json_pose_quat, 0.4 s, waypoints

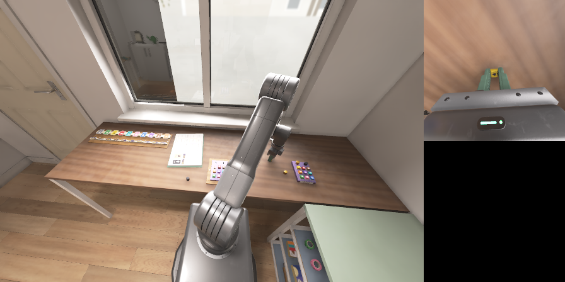R 523 -318 12, 0 0 -100, 82 -57 0, 17. Base. Camera -87 6 739, 71 7 -70, 10 -100 0
{"arm": {"position": [0.523, -0.318, 0.012], "rotation": [0.001, -0.885, -0.465, -0.002], "gripper": 0.017}, "base": [0.000, 0.000, 0.000]}

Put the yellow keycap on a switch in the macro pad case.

{"arm": {"position": [0.517, -0.296, 0.048], "rotation": [0.000, -0.922, -0.387, -0.001], "gripper": 0.000}}
